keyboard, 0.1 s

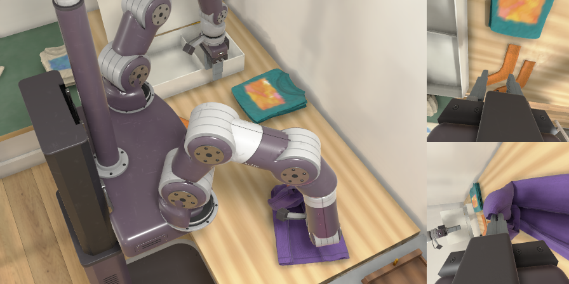R 259 1170 771, 6 57 82, 23 79 -57, 3. L -2 1123 1192, 0 100 0, 45 0 -89, 43. Base. Camera 1313, 0 78 63, 100 0 0

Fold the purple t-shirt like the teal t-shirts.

R> f3 s5 i3 j1 x3
